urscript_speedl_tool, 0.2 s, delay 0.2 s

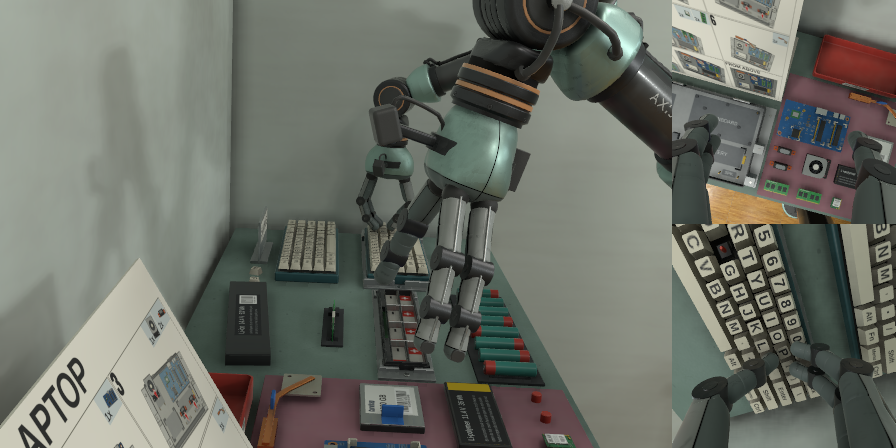R 110 403 1544, -2 100 1, -96 -2 28, 11, tips 0 -14 144, 12 15 146, -12 12 146. L 69 217 610, -30 95 -7, -20 0 98, 126, tips 0 75 145, 12 -74 147, -12 -74 147. Base. Camera 1255, 1 26 97, 100 -5 0

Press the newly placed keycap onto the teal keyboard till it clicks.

speedl(in_tool([0.003, 0.026, 0.016, -0.17, -0.02, 0.00]), a=5) # right
rq_move(223) # right
set_thumb([0.000, 0.000, 0.000]) # right
set_index([0.000, 0.000, 0.000]) # right
set_middle([0.000, 0.000, 0.000]) # right
speedl(in_tool([0.000, 0.000, 0.000, 0.00, 0.00, 0.00]), a=5) # left
rq_move(0) # left
set_thumb([0.000, 0.000, 0.000]) # left
set_index([0.000, 0.000, 0.000]) # left
set_middle([0.000, 0.000, 0.000]) # left
set_base([0.000, 0.000, 0.00])
